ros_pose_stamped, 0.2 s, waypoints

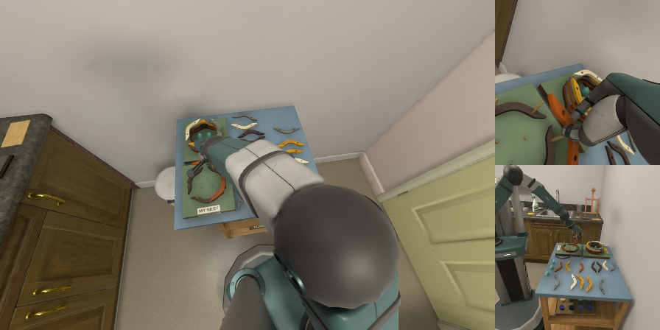R -9 597 128, -4 0 -100, -4 100 0, 3, tips 16 33 125, 16 59 126, 6 44 70. Base. Head 62 63. Camera -30 229 740, 21 40 -89, 88 -47 0
pose: {position: {x: -0.0089, y: 0.5971, z: 0.1284}, orientation: {x: 0.019, y: -1.000, z: -0.001, w: 0.018}}
gripper: {position: 0.0033}
thumb: {thumb_x: 0.0163, thumb_y: 0.0333, thumb_z: 0.1247}
index: {index_x: 0.0156, index_y: 0.0593, index_z: 0.1259}
middle: {middle_x: 0.0062, middle_y: 0.0439, middle_z: 0.0696}
base: {forward: 0.0000, left: 0.0000, turn_left: 0.000}
head: {pan: 1.083, tilt: 1.100}

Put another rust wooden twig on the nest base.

pose: {position: {x: -0.0098, y: 0.5978, z: 0.1222}, orientation: {x: 0.020, y: -1.000, z: -0.001, w: 0.019}}
gripper: {position: 0.0000}
thumb: {thumb_x: 0.0161, thumb_y: 0.0376, thumb_z: 0.1237}
index: {index_x: 0.0163, index_y: 0.0545, index_z: 0.1243}
middle: {middle_x: 0.0061, middle_y: 0.0438, middle_z: 0.0697}
